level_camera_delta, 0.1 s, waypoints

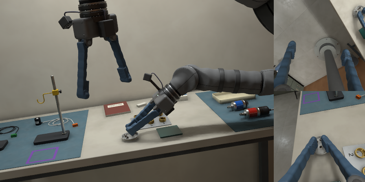R -70 393 950, -82 57 -9, -10 1 99, 11. L -98 176 713, 0 100 0, 67 0 75, 124. Camera 1228, -4 27 96, 99 13 0

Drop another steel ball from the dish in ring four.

R500508500501500500500 L500500500
